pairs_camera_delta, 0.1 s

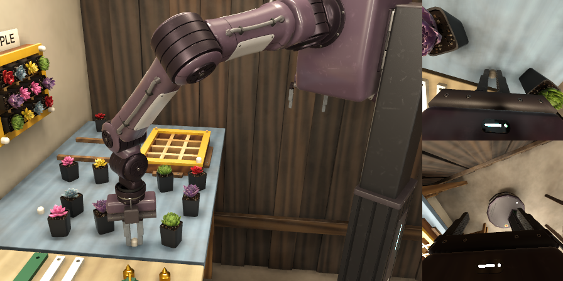R 357 -127 1422, -2 92 40, 95 14 -28, 110. L -188 242 933, -2 92 40, 99 -5 16, 16. Base. Camera 1411, 2 -92 -40

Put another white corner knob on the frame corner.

R: rotation rx=-0.1 ry=+0.0 rz=+0.0 | L: position x=+0 y=-5 z=-1 grip=-16 | base forward=+0 left=+0 turn_left=+0.0
